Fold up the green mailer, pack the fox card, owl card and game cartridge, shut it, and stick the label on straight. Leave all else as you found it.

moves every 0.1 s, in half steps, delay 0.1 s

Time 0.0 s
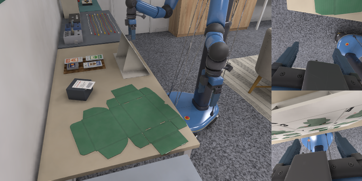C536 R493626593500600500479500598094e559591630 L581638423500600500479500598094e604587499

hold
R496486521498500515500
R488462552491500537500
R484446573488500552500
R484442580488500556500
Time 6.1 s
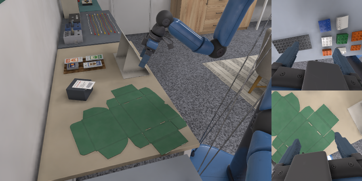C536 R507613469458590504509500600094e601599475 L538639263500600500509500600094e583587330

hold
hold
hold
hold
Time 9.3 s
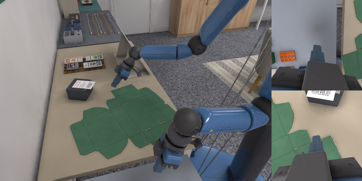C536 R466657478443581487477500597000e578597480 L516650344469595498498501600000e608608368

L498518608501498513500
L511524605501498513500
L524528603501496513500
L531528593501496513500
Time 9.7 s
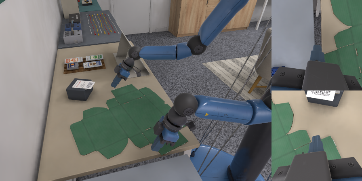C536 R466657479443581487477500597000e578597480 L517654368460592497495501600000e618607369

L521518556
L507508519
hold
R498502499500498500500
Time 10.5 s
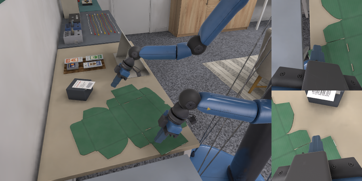C536 R466657478443581486476500597000e578597480 L520657378456590497494500600000e625606367

R462554492 L465556492
R465560492 L465560492
R482546495 L479546496
R499530502 L497530501
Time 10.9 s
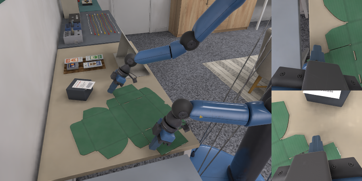C536 R459668477443581486476500597000e568591480 L514668377457590497494500600000e619607368

R513518506 L513518506
R524510511499502502500 L521510508
R534506514500504500500 L521506508500504500500
R552506523501508498500 L525506509500508500500
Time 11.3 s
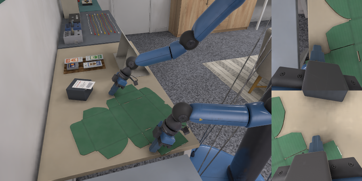C536 R462671478442580486477500597000e567590481 L516671378456590497494500600000e619607368

R577506535500512496500 L535506513499512497500
R602506544499516497500 L548506518499516497500
R620506550501520498500 L556506524500520496500
R623506553501520498500 L556506524500520496500
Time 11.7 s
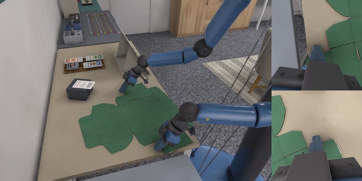C536 R479671486441580492487500599000e587601481 L522671381454589501504501600000e626606367

R616506548499518497500 L552506523500518496500
R598506539499516497500 L544506521500516496500
R569506525499512497500 L531506515500512496500
R542506515 L520506510
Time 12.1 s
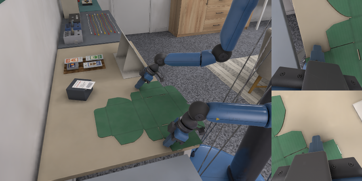C536 R502671495440580499499500600000e611607479 L531671385456589507517501599000e633605364

L511506505
R507506504501502498500 L508506503501502498500
hold
hold
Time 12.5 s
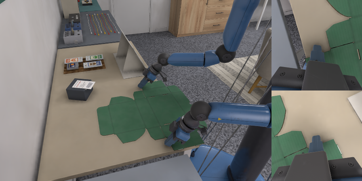C536 R505671496440580501501500600000e616607478 L532671386455589508519500598000e635604364

R503490502 L506488502500500496500
R502478501 L503474502
R487486499 L484484499
R477506495 L473508494
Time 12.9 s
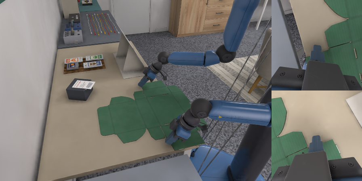C536 R505668497441581501501500600000e616608478 L533668386457590508519500598000e635604364

R487516499 L486520496
R506518502 L506518502
R515510502 L517512504
R515506502 L517506504
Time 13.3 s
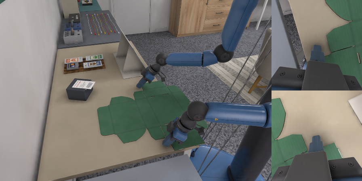C536 R503671496440580501501500600000e614607478 L530671385457590508519500598000e633605365

R515506502499500497500 L517506504
R513506501 L517506504
R511506502
hold
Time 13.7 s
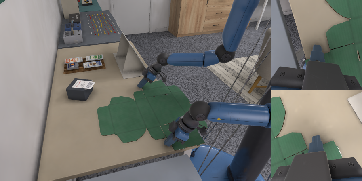C536 R504671496440580501501500600000e615607478 L532671386456589508519500598000e635604364

hold
hold
R526484486500498496540 L499470494509492489500
R549464467500494493540 L489440488523482479500
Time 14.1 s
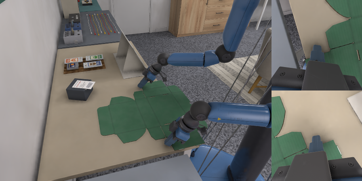C536 R505671496441581501501500600000e616607478 L533671386457590509518499598000e635604364

R567468458502492494540 L481438488536472473500
R582490450502488494540 L482458491543466466500
R588500447501488491540 L483470494546464461500
R588502447501488491540 L483476496546462461500
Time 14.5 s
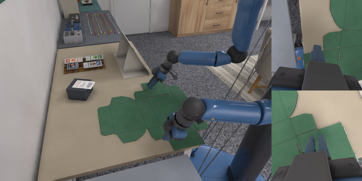C536 R521666486445584497494499600020e630607475 L529660384474593527492470595000e626606369

R590502448501488491540 L483476496545462462500
R590502448500488493540 L485476498547462464500
R589502450500488493538 L485478498547462464500
R589502450501488491500 L483480496545464462500
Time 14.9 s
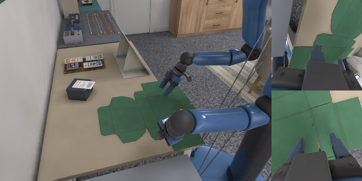C536 R541666475451587493485499599078e647604475 L525654383488583554455447572000e612608369

R590504448501488491500 L482482498545464462500
R583508451500488493500 L479484499547462464500
R554518468499492494500 L477486499547462464500
R524528485499496497500 L474488500545464462500
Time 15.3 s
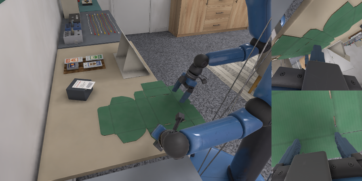C536 R560668464457590490476499597094e661598483 L521650382490562578423446534000e602607366

R506528494 L468492501544464464500
R498520499 L465498503546462465500
R496516500 L458506506547462464500
R496516500 L451512509545462462500
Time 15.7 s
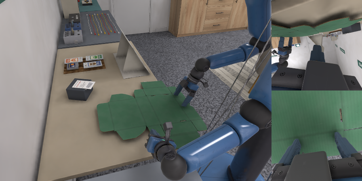C536 R561673463458590489475500597094e661598485 L514649383480535591406466493000e596606362

R496516500 L446516510545462462500
R496516500 L447516509542464468500
R496516500 L468510506525478480500
R496516500 L487506509
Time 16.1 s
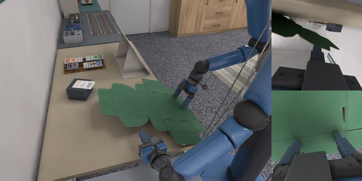C536 R560676463458590489475500597094e660598485 L503652385462513592408499462000e589604359

L490504531
R500504500 L482506557500500500500
L479508570
L476510570
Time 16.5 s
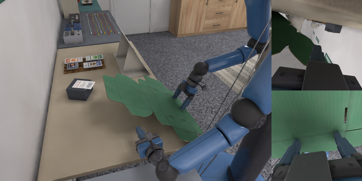C536 R560678462457590489475500597094e659599485 L500654394461512591408501461000e587604361

L476510570
L478508564
L488506537
L497500512
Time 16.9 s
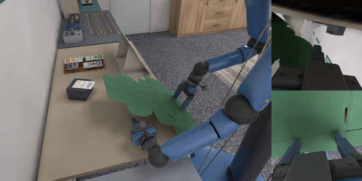C536 R560678462457590489475500597094e659599485 L495656408461512591408500461000e583603365

hold
L501500498
R500500500
R498490499
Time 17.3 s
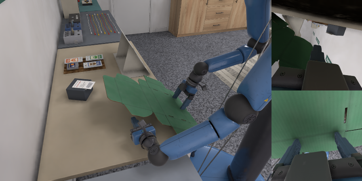C536 R560678462457590489475500597094e659599485 L495656409461512591408500461000e583603365

R495474497499500502500
R478454486497502512500
R460444474496502521500
R442450468493500529500
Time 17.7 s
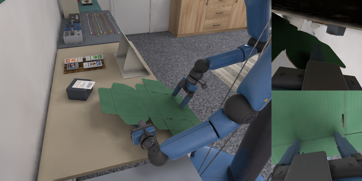C536 R557670460452587488476500597094e660598486 L495656409461512591408500461000e583603365

R432466466491500532500
R439490473492500528500
R455510481494500520500
R475522491497500512500
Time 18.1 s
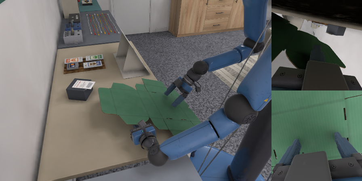C536 R543665454435574484476500597094e655600488 L495656409461512591408500461000e583603365

R492528497
R500530500
R502536501 L502494501500502500500
R503534502 L512474503503514502500
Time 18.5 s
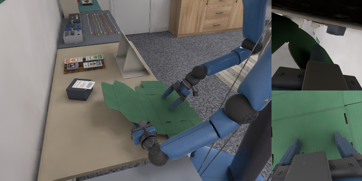C536 R541669453431570483476500597094e652601487 L496655409461512591408500461000e583603365

L529454507506526506500
L541446510499528509500
L551448513491524511500
L556454517481520514500
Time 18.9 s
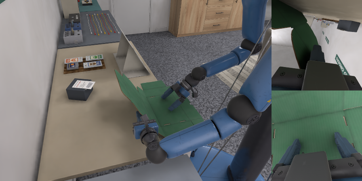C536 R540670453430570483476500597094e652601487 L502646410477511597403495477000e586604365

L559462519473516516500
L564470519468512517500
L564478519467506519500
L564488519464502522500
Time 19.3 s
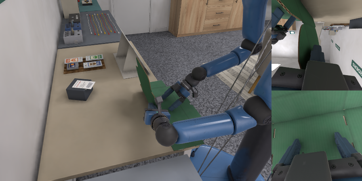C536 R540670453430570483476500597094e652601487 L517638413484529594403479490000e601607368

L566496519462502523500
L566508519460506529500
L564520519459508535500
L559532516460508536500
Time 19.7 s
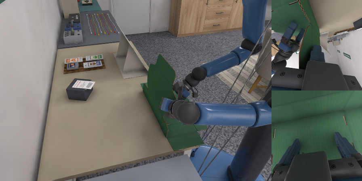C536 R540670453430570483476500597094e652601487 L532639417478552582409458502000e622607369

L554540516461508535500
L549552517461506532500
L539554518463504531500
L519534512475502520500
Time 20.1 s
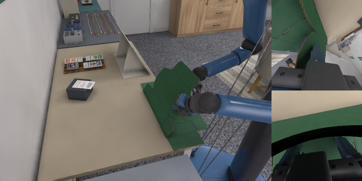C536 R541670452430570483476500597094e652601487 L544648420466567566424439523000e639603363

L501508503495500504500
L472478496520496480500
L447452490541494462500
L429444485549492457500
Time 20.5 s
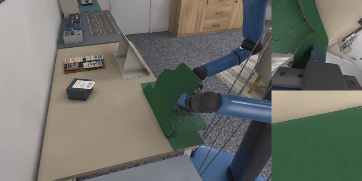C536 R541670453430570483476500597094e652601487 L542646420468565569422441520000e641602361

L421452483550490456500
L416470482549492457500
L415484481549494460500
L416500479547496468500
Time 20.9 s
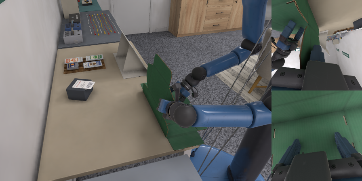C536 R540670453430570483476500597094e652601487 L525638416482543588406467496000e619607370

L419516479544496476500
L427528470539492480500
L437532457533486481500
L463526439520488487500
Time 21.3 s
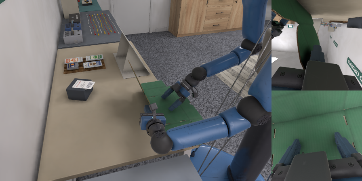C536 R540670453430570483476500597094e652601487 L509641410483516597402488485000e595606367

L490514423509492494500
L509502415502496497500
L517498418
L511498450
